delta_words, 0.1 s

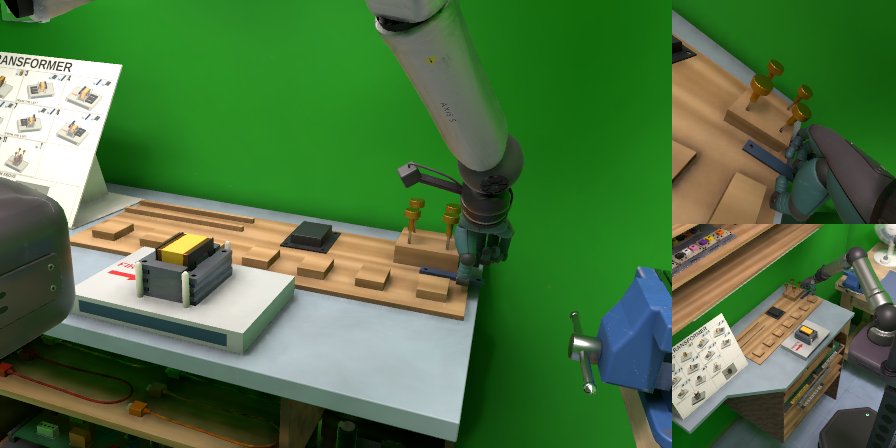R 217 350 747, -1 100 0, 35 0 94, 15, tips 17 26 106, 17 68 107, 6 44 74, -10 40 66, -22 39 60. Base. Camera 361, 2 34 94, 100 -6 0

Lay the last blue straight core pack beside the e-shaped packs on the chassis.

R right 1 down 6 tipaway 0 open 1t500499501i500500500m500501500r500500500l501499500 B500500500
